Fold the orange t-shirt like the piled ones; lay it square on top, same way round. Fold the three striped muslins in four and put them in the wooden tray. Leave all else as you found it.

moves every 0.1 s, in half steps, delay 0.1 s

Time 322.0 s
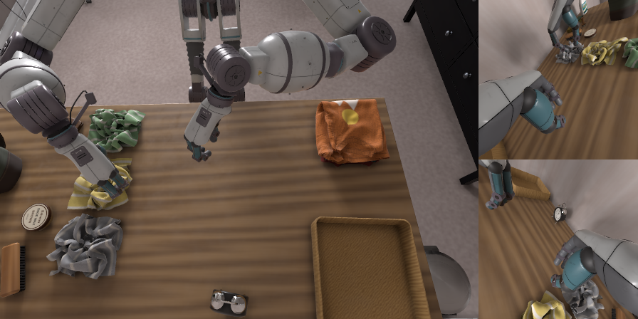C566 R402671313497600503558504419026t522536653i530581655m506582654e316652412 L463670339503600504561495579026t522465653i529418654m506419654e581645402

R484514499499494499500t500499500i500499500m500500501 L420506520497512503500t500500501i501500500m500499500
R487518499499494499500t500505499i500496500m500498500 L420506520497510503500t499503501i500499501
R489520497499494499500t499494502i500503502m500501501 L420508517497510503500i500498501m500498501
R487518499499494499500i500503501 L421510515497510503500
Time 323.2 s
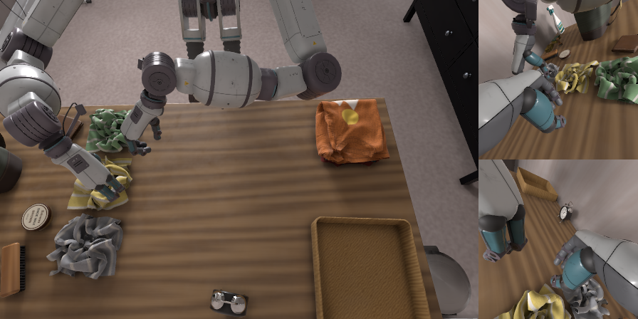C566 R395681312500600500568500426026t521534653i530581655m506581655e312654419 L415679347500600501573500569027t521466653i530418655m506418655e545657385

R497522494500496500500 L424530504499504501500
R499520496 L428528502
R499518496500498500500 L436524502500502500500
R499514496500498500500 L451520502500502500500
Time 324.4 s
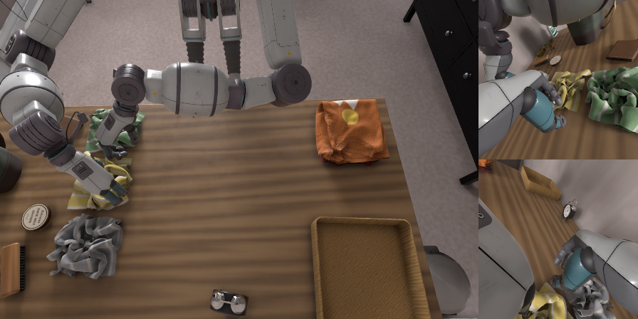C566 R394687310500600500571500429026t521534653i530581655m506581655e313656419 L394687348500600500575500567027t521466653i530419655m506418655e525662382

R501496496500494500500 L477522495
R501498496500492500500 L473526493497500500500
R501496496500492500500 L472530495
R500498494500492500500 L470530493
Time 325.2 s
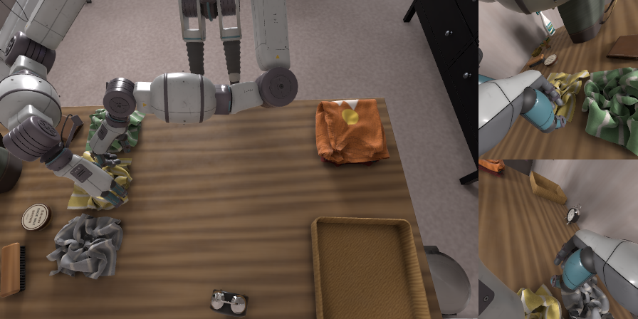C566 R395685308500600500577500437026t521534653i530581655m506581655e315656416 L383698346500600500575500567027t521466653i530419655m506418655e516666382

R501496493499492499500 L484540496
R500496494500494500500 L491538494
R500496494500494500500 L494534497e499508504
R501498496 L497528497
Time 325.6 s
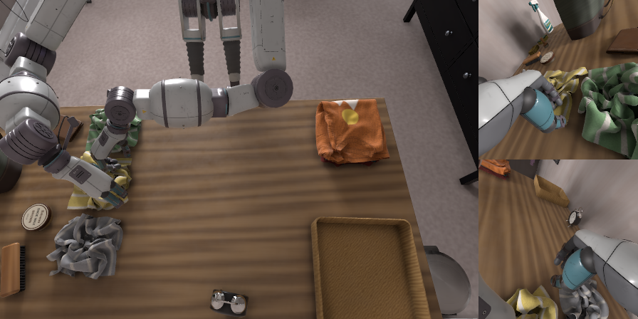C566 R395685307500600500580500441026t521534653i530581655m506581655e316655415 L380706345500600500575500566027t521466653i530419655m506419655e513669384

R503498497500496500500 L499520499
R501498499 L499512499
hold
hold
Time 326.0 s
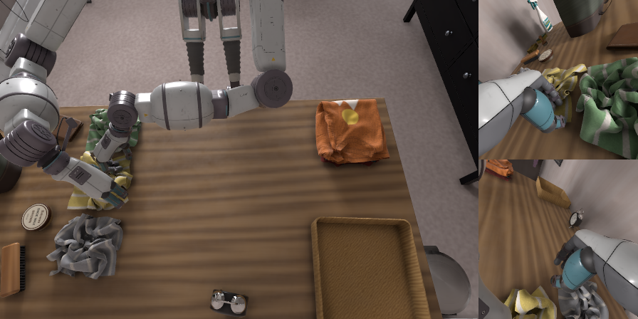C566 R395684307500600499582500442026t521534653i530581655m506581655e317655414 L380709344500600499575501566026t521466653i530419655m506419655e513670385

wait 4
L500504500
hold
L500506500
hold
hold
Li501499500
Lt501499499
Lm500500499
Lt501499500
L500504500
Lt500499500i499500500
Lt500494499i499503499m500502500
Lt501485496i499510498m500505499
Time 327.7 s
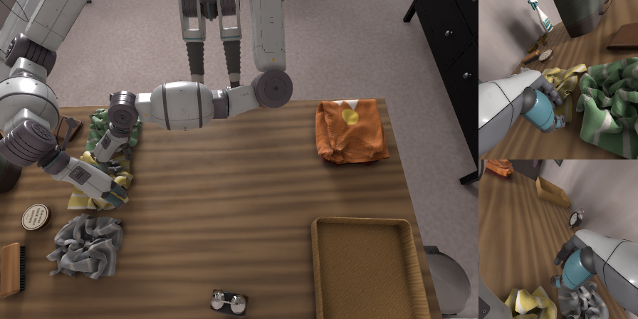C566 R395684307500600499582500442026t521534653i530581655m506581655e317655414 L380709344499600499575501567025t522464653i530419654m506419654e513670385

Lt502474491i500517495m500509497
L500504500t503471488i500520493m500511496
L500504500t503479491m500509497
Li499514495m500506499
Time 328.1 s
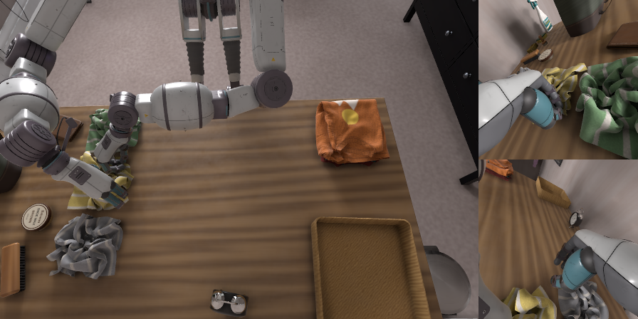C566 R395684307500600499582500442026t521534653i530581655m506581655e317655414 L380710344500600499575501567000t522441646i530430651m506430650e513670385

L500504500t503487495i499515495m500504500
Lt504486494i499516494m501504499
Lt504485494i500517493m501505499
Lt505484493i500518493m500505499
Lm500505499
Lt504483492i498519492m500506498
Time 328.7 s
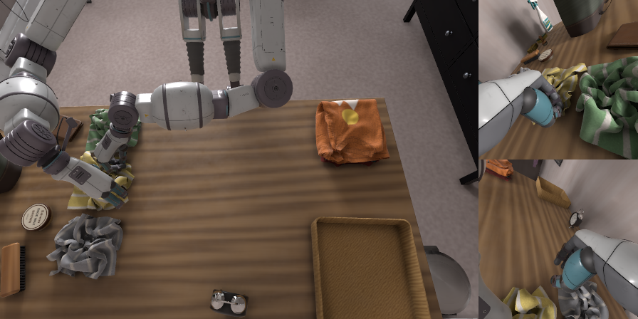C566 R395684307500600499582500442026t521534653i530581655m506581655e317655414 L380710344499600499575501567000t521440647i531431652m506434651e513670385

L499508499t504482492
L499506499i498519492
L499506499m501505498
L499506499t505481491i498520491
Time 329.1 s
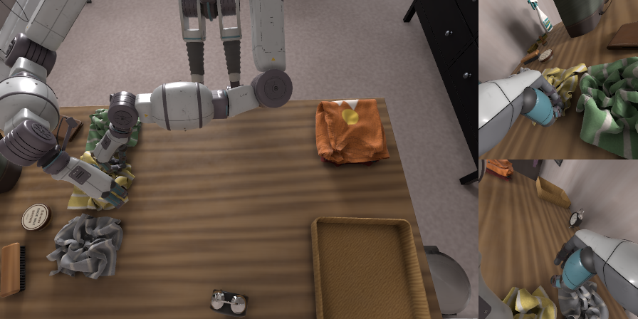C566 R395684307500600499582500442026t521534653i530581655m506581655e317655414 L380710344499600499575501567000t521440647i532432653m506435651e513670385

Lm500506497
L499506499
hold
L499504499i497520491
L499504499
L499506496t505480491i499521491
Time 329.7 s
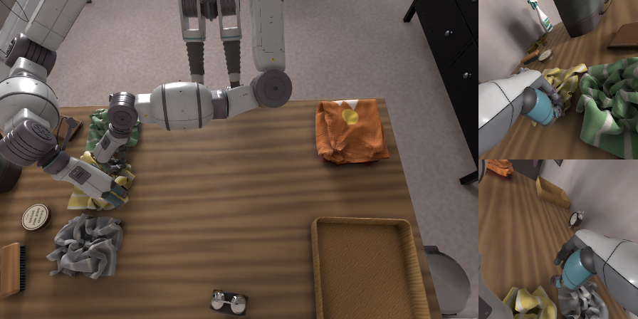C566 R395684307500600499582500442026t521534653i530581655m506581655e317655414 L380710344499600499575501566000t521440647i531432653m505436651e512670385

L500506497m501506497
hold
Li502523490
Lt506479490m501507497
hold
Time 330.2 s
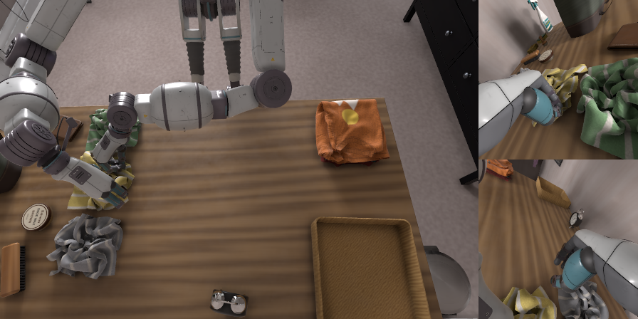C566 R395684307500600499582500442026t521534653i530581655m506581655e317655414 L379709344499600499575501566000t519440648i527431654m505436652e512670385

hold
L500500497
L500490500m501507496
L500478500i502524489
L503466506m501508496
L509462514500502500500
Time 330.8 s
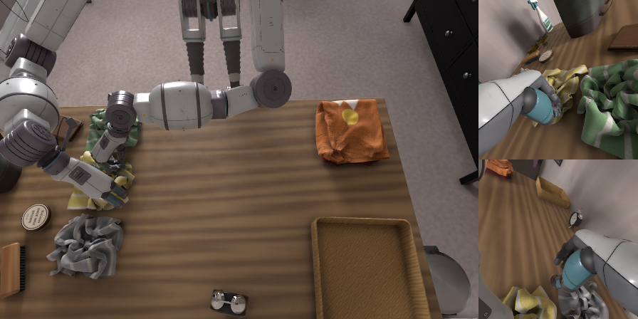C566 R395684306500600500582500442026t521534653i530581655m506581655e317655414 L379708344500600499575501566000t520439648i528431654m505436652e512669385

L516466524
L520478531i497523490
L515490525
Lt505479489
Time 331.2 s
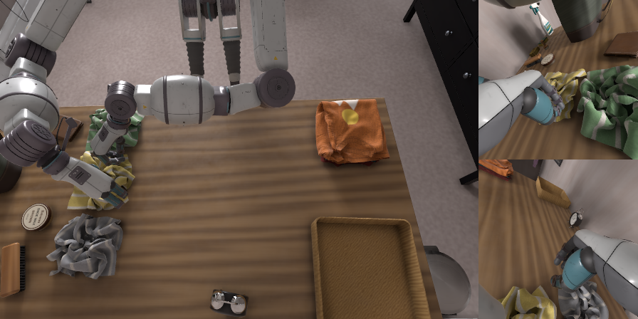C566 R395684307500600499582500442026t521534653i530581655m506581655e317655414 L382701348499600499575501566000t521439648i532432654m505437652e515668384

Li498523489
Lt505479489
Lt504483491i500520491m501505497
L499500499500498500500t503497497i502509496m500497500
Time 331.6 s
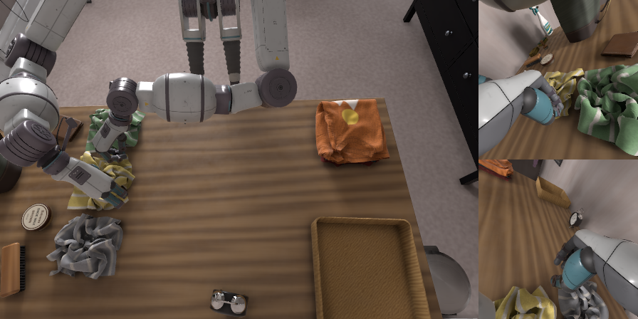C566 R395684307500600499582500442026t521534653i530581655m506581655e317655414 L383701349500600499575501566000t519439648i528431655m505437652e516669384

L497500497499496501500t501520503i501490501m498484503
L494502494499492501500t499532504i498480502m499485502
L491502492499490501500i500482502m500482502
L489502492500490500500i499490501m501490501
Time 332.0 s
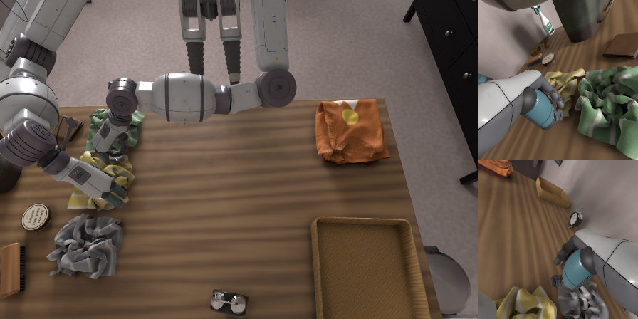C566 R395684307500600499582500442026t521534653i530581655m506581655e317655414 L383701349499600499573501568012t521456651i532423655m504424654e515669385

L487502490499488501500t500505501i499497500
L487502490499488501500t501501501i499500499m501499500
L490504490499488501500
L490504490497488500500t501499500
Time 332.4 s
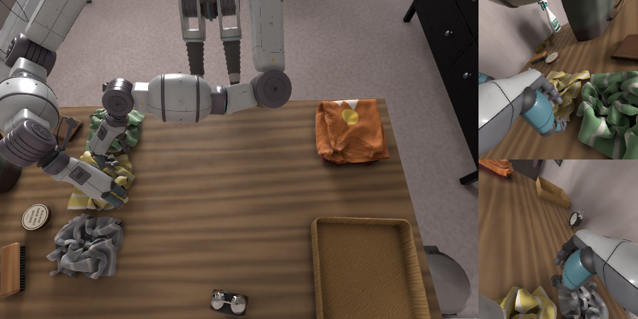C566 R395684307500600499582500442026t521534653i530581655m506581655e317655414 L380702347498600499568502574037t520471652i531413656m505414655e512670385

L490510490497488500500
L489518492499488501500
L491528492499490501500t500499501i499501500
L496530496
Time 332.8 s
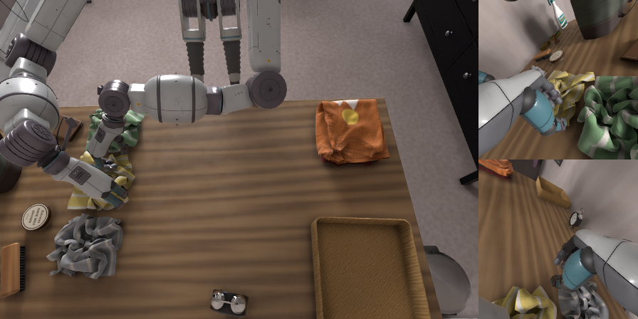C566 R395684307500600499582500442026t521534653i530581655m506581655e317655414 L378703345498600498561503579036t521470652i531414655m506414655e508672386

L499528499
L500522500
L500516500500500500500
hold
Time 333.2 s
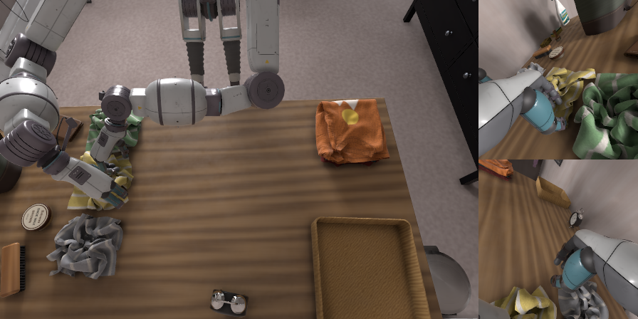C566 R395684307500600499582500442026t521534653i530581655m506581655e317655414 L377709344498600497559504580035t521470653i530415655m506414655e507675388

hold
Li500500499
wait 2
Li501500500
L500508500
L500506500
Li500499500
